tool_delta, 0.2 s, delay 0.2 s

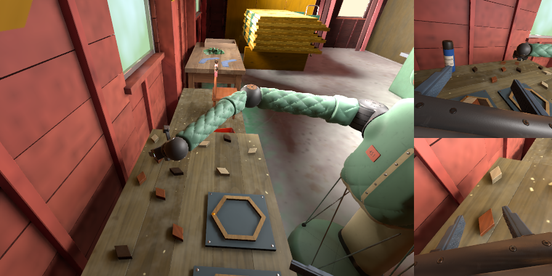R -205 591 704, -50 58 64, 79 0 62, 70. L 156 418 112, -87 11 49, 50 12 86, 110. Base. Camera 657, 2 59 81, 100 -3 0

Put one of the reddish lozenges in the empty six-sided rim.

R483500525500500500482 L500500500500500500500 B500500500
